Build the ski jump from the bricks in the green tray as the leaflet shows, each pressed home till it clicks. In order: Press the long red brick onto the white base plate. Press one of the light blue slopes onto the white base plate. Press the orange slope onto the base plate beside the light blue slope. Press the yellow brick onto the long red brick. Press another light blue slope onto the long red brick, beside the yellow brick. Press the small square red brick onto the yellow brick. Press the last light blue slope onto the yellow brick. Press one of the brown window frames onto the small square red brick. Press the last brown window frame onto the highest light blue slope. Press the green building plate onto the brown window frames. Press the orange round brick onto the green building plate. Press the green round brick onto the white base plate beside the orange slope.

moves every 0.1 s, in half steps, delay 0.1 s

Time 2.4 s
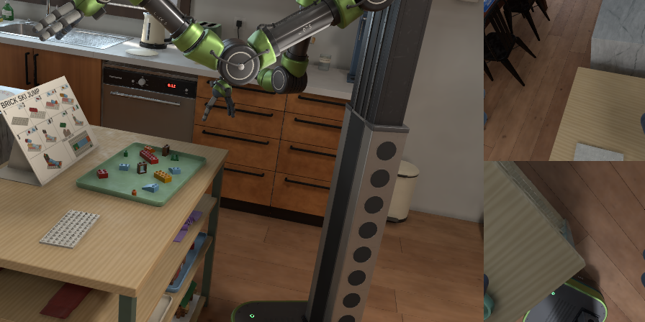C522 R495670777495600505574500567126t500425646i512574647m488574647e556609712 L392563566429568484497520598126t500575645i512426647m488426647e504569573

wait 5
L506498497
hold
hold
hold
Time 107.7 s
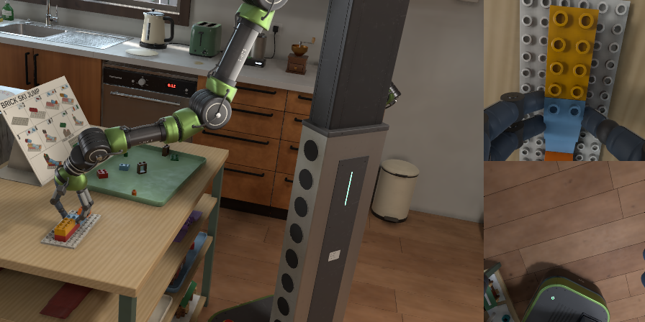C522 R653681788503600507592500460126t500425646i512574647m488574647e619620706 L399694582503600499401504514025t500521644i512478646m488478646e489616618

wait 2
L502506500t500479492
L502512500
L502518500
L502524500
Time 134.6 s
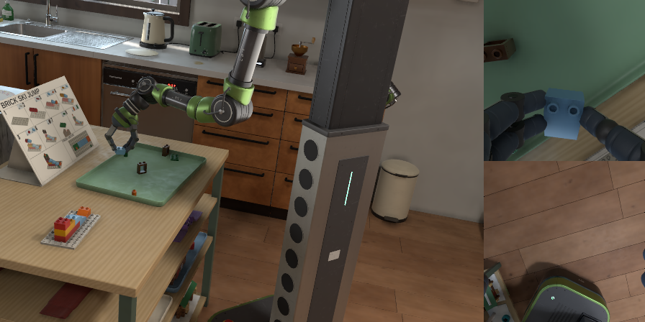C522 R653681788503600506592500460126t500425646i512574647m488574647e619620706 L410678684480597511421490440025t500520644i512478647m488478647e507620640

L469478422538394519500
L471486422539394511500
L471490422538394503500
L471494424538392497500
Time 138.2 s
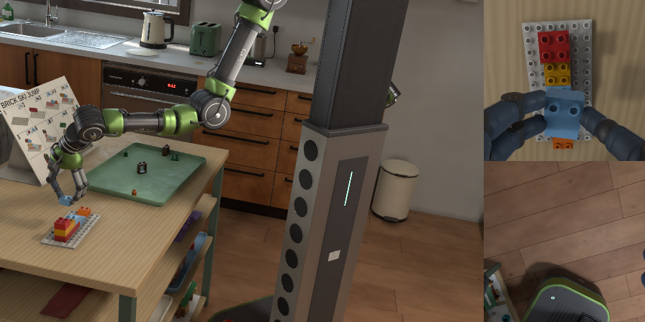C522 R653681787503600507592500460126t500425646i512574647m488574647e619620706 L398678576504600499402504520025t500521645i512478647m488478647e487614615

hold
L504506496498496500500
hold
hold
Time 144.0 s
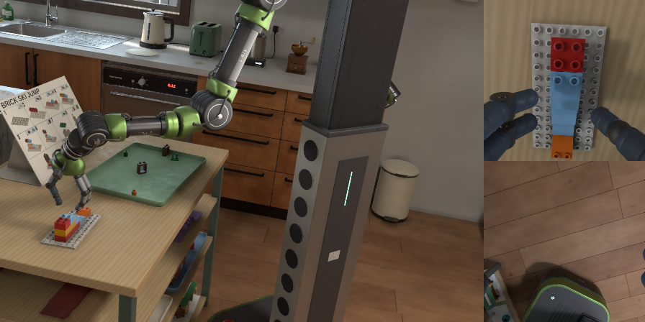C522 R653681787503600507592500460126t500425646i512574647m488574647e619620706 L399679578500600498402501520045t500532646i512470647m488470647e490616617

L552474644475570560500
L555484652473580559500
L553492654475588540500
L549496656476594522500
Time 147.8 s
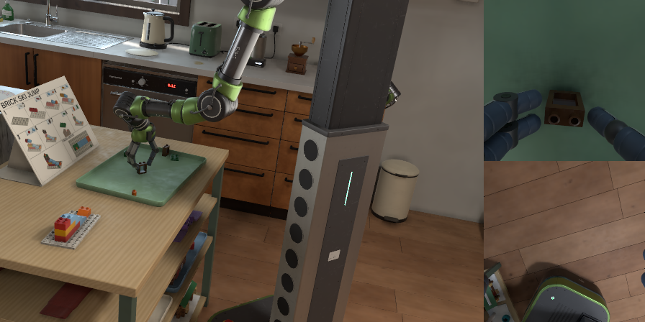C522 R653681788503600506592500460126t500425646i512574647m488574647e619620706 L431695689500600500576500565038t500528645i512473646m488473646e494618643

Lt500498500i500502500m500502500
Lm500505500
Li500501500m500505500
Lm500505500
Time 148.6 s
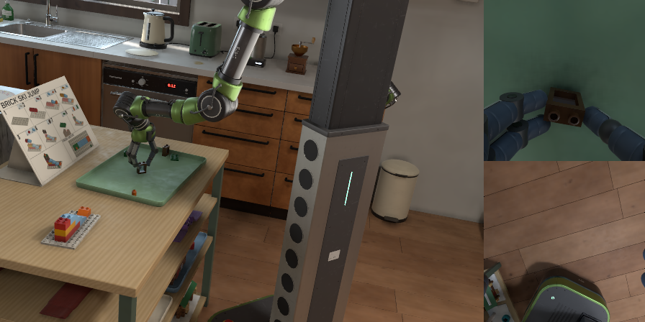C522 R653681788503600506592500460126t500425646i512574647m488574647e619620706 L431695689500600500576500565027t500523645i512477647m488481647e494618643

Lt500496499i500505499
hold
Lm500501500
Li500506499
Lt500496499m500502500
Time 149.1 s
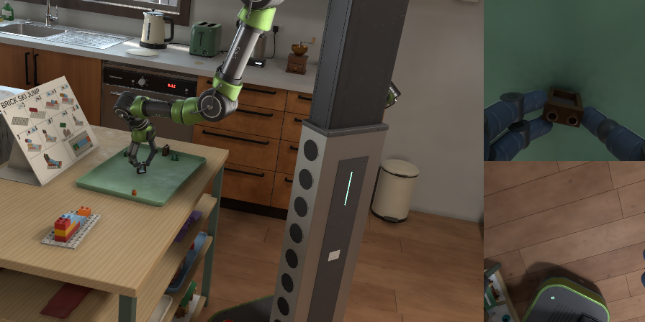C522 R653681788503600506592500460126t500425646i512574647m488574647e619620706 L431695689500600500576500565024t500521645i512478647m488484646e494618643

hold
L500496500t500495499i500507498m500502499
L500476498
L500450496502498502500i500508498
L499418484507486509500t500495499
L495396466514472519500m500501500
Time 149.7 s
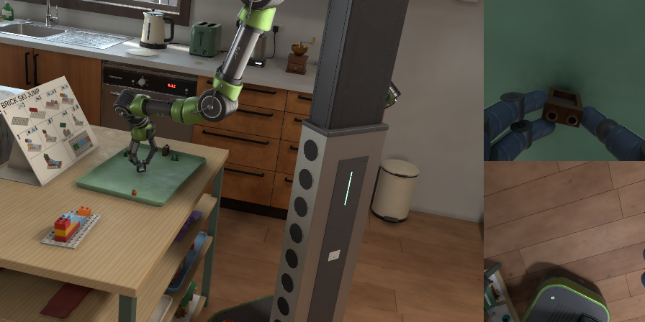C522 R653681788503600506592500460126t500425646i512574647m488574647e619620706 L431692689500600500576500565022t500521645i512478647m488486645e495618643

L488388433525454534500t500494498i500509498
L482394401532442545500t500493498m500502500
L473418370532430547500t500492497i500510497m500502499
L465444350529422540500i500511496m500502499
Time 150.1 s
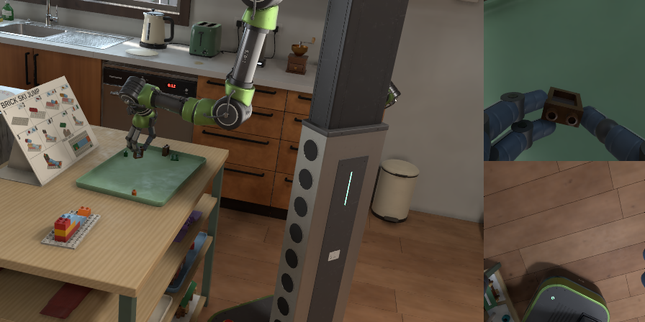C522 R653681788503600506592500460126t500425646i512574647m488574647e619620706 L429676681485598509561502579022t500521645i512478647m488486645e509621635

L458470339524414524500t500492497i500512496m500503499
L454486335519408510500t500492498m500502500
L452496334518404502500
L452500334518400500500
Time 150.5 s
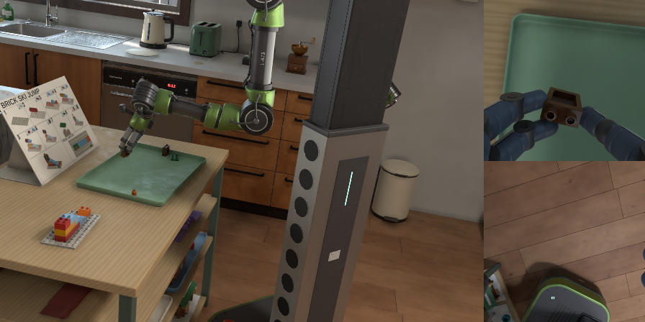C522 R653681788503600506592500460126t500425646i512574647m488574647e619620706 L423668658464593511522497597020t500520645i512477647m488488644e525621633

L454502331520398500500
L454502331520398502500
L454502331522398502500
L452502332522400504500
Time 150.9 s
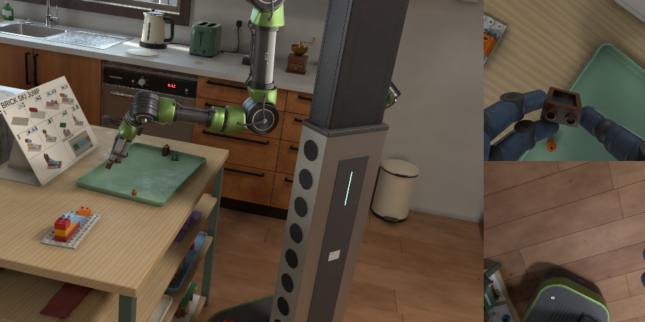C522 R653681788503600506592500460126t500425646i512574647m488574647e619620706 L416668632461592501470486594020t500520645i512477647m488489645e527621635

L452502332523402506500
L452502332520404504500
L451502330521408492500
L449502330524414474500
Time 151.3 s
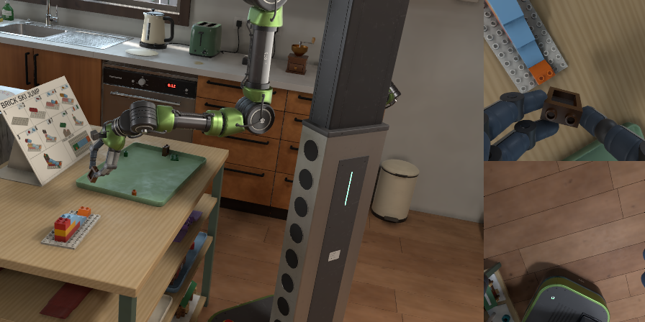C522 R653681788503600506592500460126t500425646i512574647m488574647e619620706 L408669606461592492427475564020t500520645i512477647m488489645e522621635

L448506332526420456500
L446508338529428445500
L454512355526440448500
L461516377519454458500
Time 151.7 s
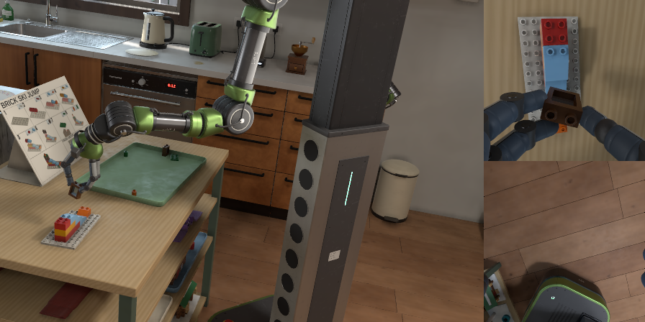C522 R653681788503600506592500460126t500425646i512574647m488574647e619620706 L401670581483598493404485523020t500520645i512477647m488489645e502620624

L476526412510470475500
L487532445505482488500
L496526472
hold
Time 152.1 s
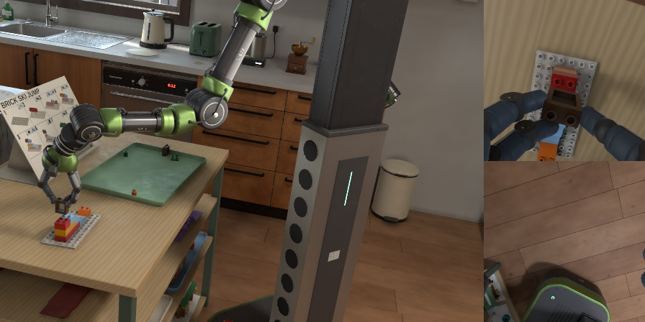C522 R652681787503600507592500460126t500425646i512574647m488574647e619620706 L397674565502600500400502502020t500520645i512477647m488489645e485613612

hold
hold
Li500513496m500499500
hold
hold
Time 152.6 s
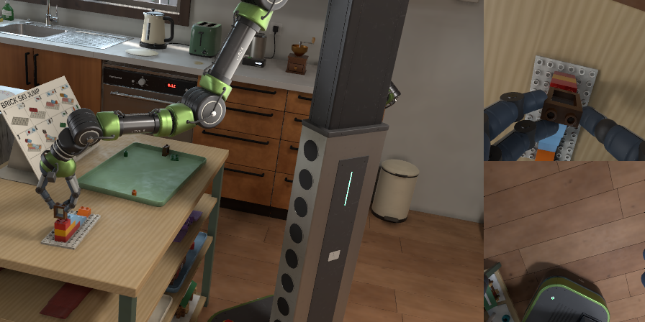C522 R653681787503600507592500460126t500425646i512574647m488574647e619620706 L396676563502600500400502500020t500520645i512477647m488488645e484612611

L502500500498496498500
L502502500496494498500
L502506502496494498500
L502512502498496498500
L502512500
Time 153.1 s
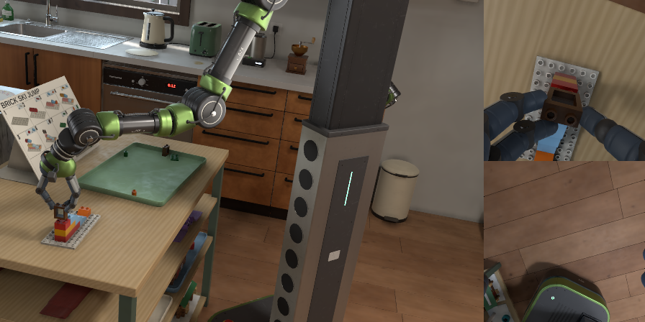C522 R653681788503600507592500460126t500425646i512574647m488574647e619620706 L396677563503600499400503498020t500520645i512477647m488488645e484613611

L502512500
hold
L502504500
hold
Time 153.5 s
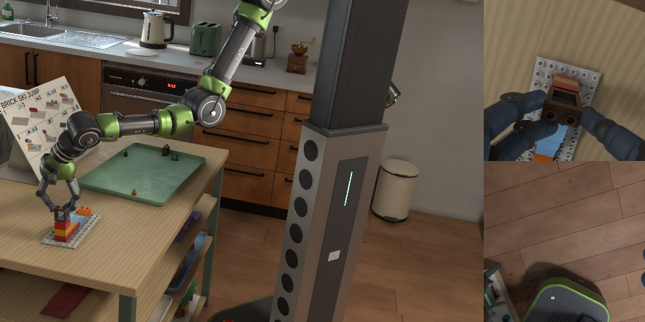C522 R653681787503600507592500460126t500425646i512574647m488574647e619620706 L397678563504600499400504497020t500520645i512477647m488488645e484613611

hold
L500500500
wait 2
L500500498
L502504498
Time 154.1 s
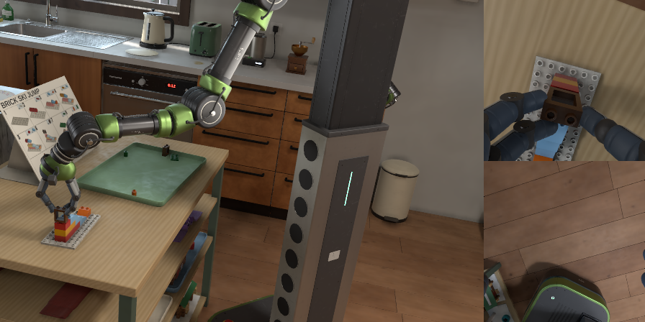C522 R653681788503600507592500460126t500425646i512574647m488574647e619620706 L396679564504600499400504497020t500520645i512477647m488488645e484612611

L502506498
L502510500
L502512500
hold
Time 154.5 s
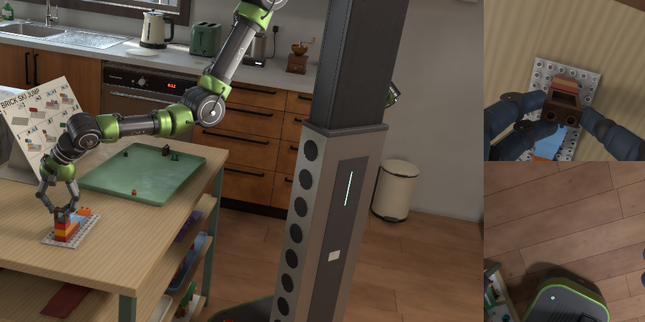C522 R653681788503600507592500460126t500425646i512574647m488574647e619620706 L396679563503600499400503497020t500520645i512477647m488488645e484612611

hold
L502502502
L502500502
L502498502
hold
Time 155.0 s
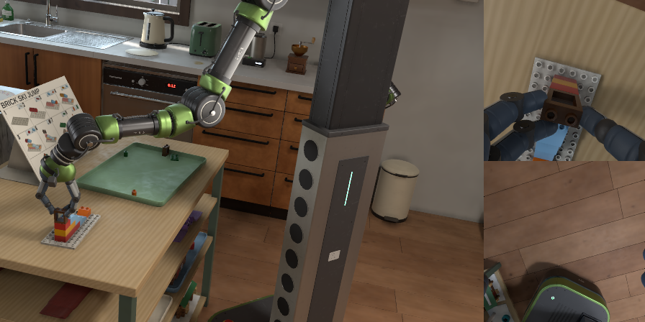C522 R653681788503600507592500460126t500425646i512574647m488574647e619620706 L396680563503600498400503497020t500520645i512477647m488488645e484612611

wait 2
Lt500496499i500507498
Lt500499500i500501500
Lt500501500i500498500m500498500
Lt500503500i500497500m500497500
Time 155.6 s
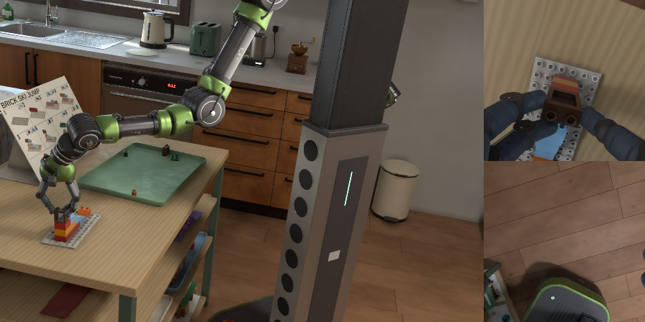C522 R653681788503600507592500460126t500425646i512574647m488574647e619620706 L396680564504600499400504497021t500520645i512477647m488488645e484612611

Lt500504500i500496500m500495500
Lt500506500i500495500m500490501
L502498498i500498500m500490501
Li500501499m500491501
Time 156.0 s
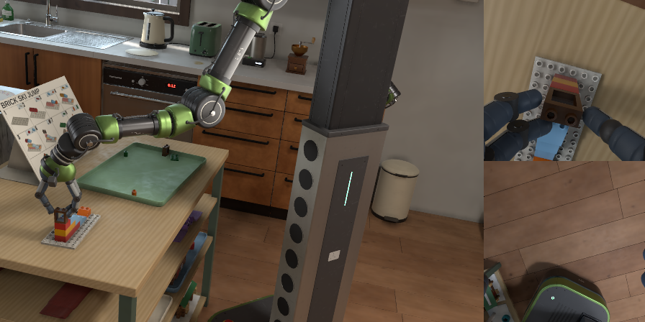C522 R653681788503600507592500460126t500425646i512574647m488574647e619620706 L396680564504600499400504497032t500525645i512472647m488481645e484612611

Li500502500m500495501
Lm500497501
L500494500
L500488500
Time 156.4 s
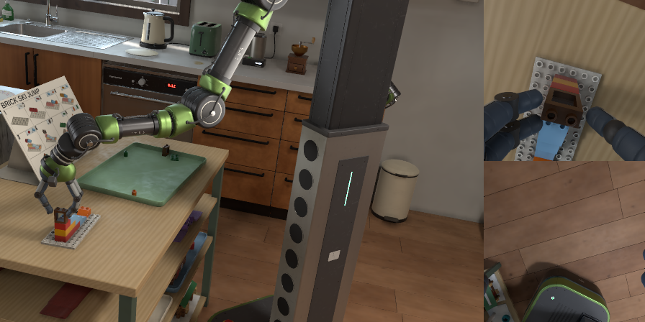C522 R653681788503600507592500460126t500425646i512574647m488574647e619620706 L396680563504600499400504497036t500527645i512473647m488474646e484612611

L502484500
L502480500
L502478498
L502478498
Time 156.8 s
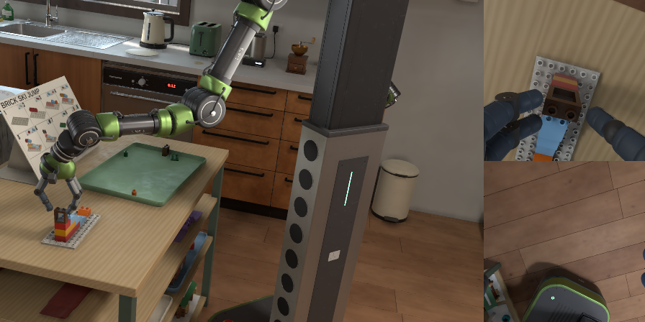C522 R653681788503600507592500460126t500425646i512574647m488574647e619620706 L396677564504600499400503497037t500527645i512474647m488474647e484613611

L502482498500504502500t500499500i500502499m500501500
L504488498500514504500t500495499i500505499m500504499
L506494497502522504500t500499500i500502500m500501500
L508496497503528506500t500496499i500504499m500504499
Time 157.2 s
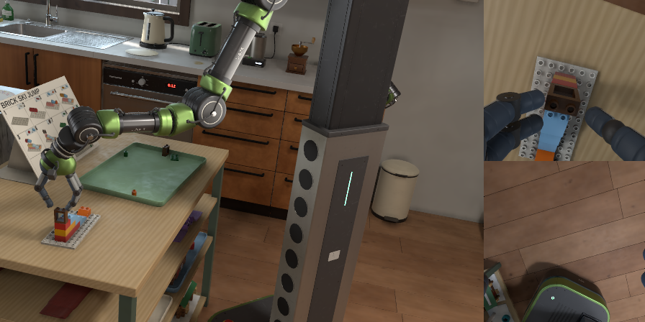C522 R653681788503600507592500460126t500425646i512574647m488574647e619620706 L397675563502600499400502501032t500525645i512476646m488476646e485613611

L506498496503524506500t500499500i500501500m500501500
L506498497502516504500t500496499i500503499m500503499
Lt500501501i500499501m500499501
hold
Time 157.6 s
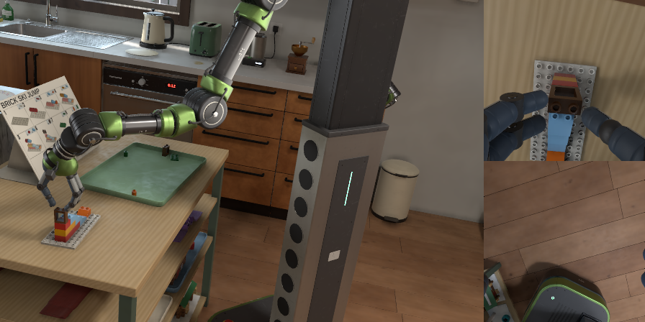C522 R653681787503600507592500460126t500425646i512574647m488574647e619620706 L397675563500600500401500513028t500523644i512478646m488478646e485613610

Lt500497501i500503501m500503501
Li500505500m500505500
Lt500495500i500506500
Lt500495500i500506500m500505500
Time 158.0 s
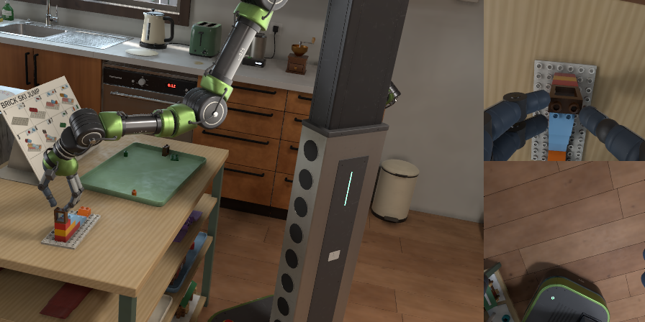C522 R653681788503600507592500460126t500425646i512574647m488574647e619620706 L397674563500600500401500513023t500521646i512480647m488480647e485613610

Lt500495500i500505500m500505500
Lt500495500i500506500m500505500
Lt500495500i500506500m500505500
Lt500495500i500506500m500505500
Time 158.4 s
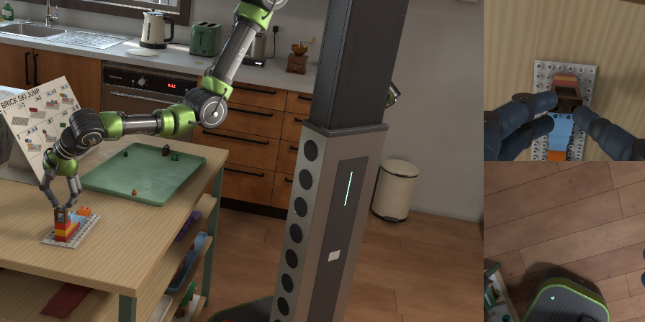C522 R653681787503600507592500460126t500425646i512574647m488574647e619620706 L397674563500600500401500513011t500514646i512487647m488486647e485613610

Lt500495500i500506500m500505500
Lt500495500i500506500m500505500
Lt500500499i500505500m500505500
Lt500501500m500505500
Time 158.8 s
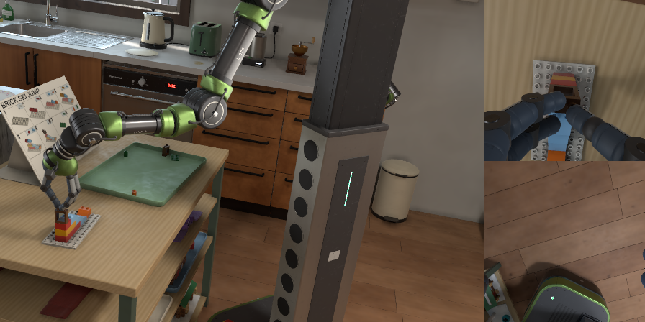C522 R653681788503600507592500460126t500425646i512574647m488574647e619620706 L397674563500600500401500513001t500510646i512493647m488491647e485613610

L502502500t500498499i500502499m500501499
L502506500t500494498i500503498m500502498
L502512500t500491497i500505497m500503498
L502514498t500495498i500503498m500502499
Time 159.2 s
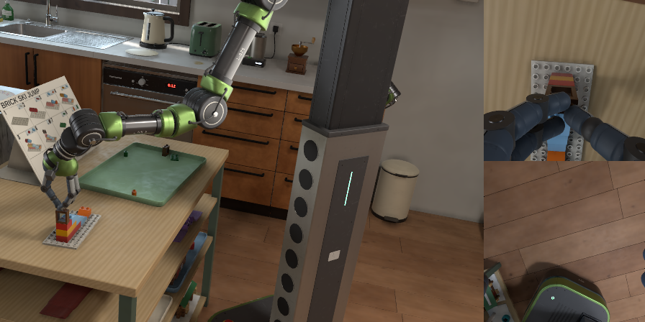C522 R653681788503600507592500460126t500425646i512574647m488574647e619620706 L397675563500600500401500513000t500507644i512497646m488494645e485613610

L502512498t500499500i500501500m500499500
Lt500497499i500503499m500501499
L504504500t500497499m500502499
L502494500t500496499i500505498m500504499
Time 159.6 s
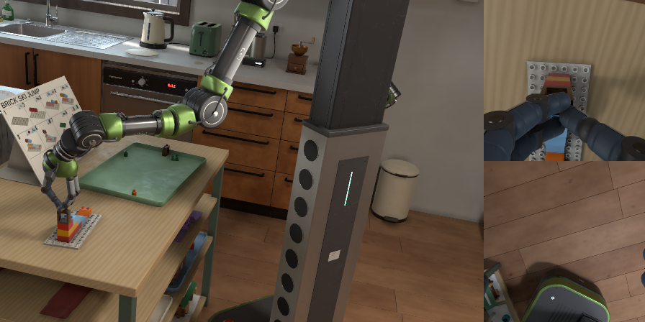C522 R653681788503600506592500460126t500425646i512574647m488574647e619620706 L397676563499600500401499513000t500505643i512496646m488494645e485612610

L502488500t500495499m500504499
L502488498t500495498i500505498
Lt500500501i500501499m500499500
Li500501500m500499501
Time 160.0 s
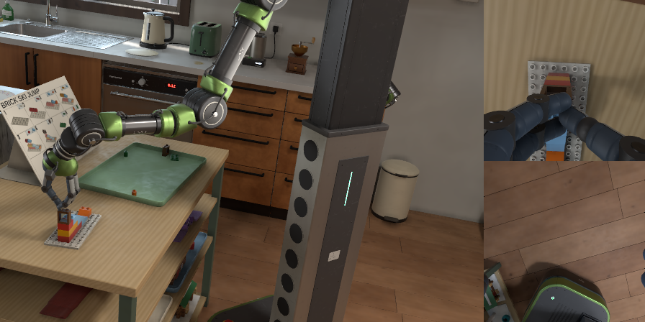C522 R653681787503600507592500460126t500425646i512574647m488574647e619620706 L397674563500600500401500513000t500504644i512497646m488495645e485613610

hold
hold
Lt500499499i500502499m500501499
L500486500m500502499
L502462502
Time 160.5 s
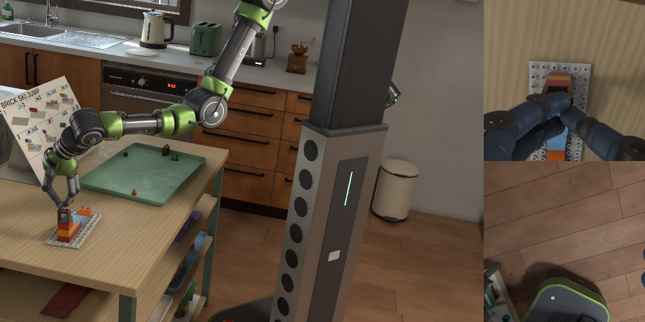C522 R653681788503600507592500460126t500425646i512574647m488574647e619620706 L397674563500600500401500513000t500505645i512496646m488494646e485613610

L508444523496504504500t500501500i500499500m500499501
L521438560493510513500t500511501i500489501m500489501
L535450603486520529500t500522502i500479501m500479502
L548466638478526548500t500524501i500477500m500477500
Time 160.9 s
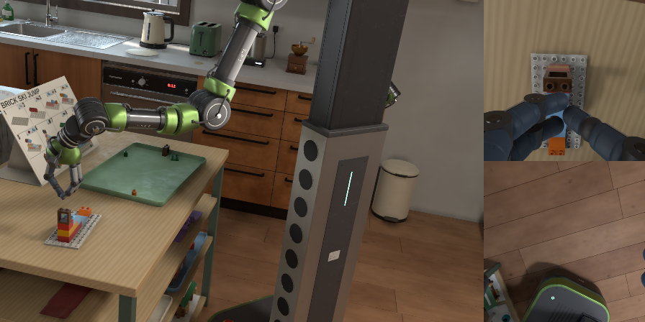C522 R653681787503600507592500460126t500425646i512574647m488574647e619620706 L399666570494600497402495518010t500514645i512488647m488487647e492616616

L558480658475534556500i500481500m500483500
L562488667476538552500
L560494667483542540500
L556498666490546523500
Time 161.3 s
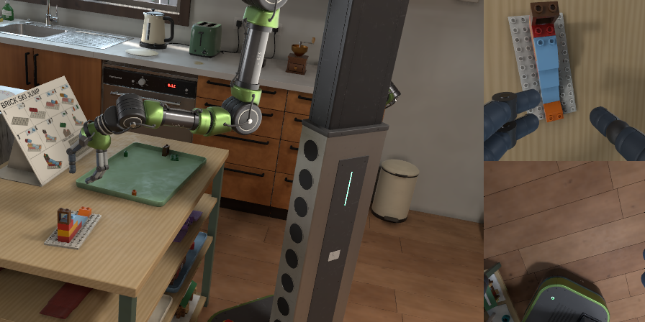C522 R653681788503600506592500460126t500425646i512574647m488574647e619620706 L407663595466593488412473538044t500531646i512470647m488470647e518621633

L552500664495548508500
L550500664498552500500
L550502666498554498500
L552502666498558498500
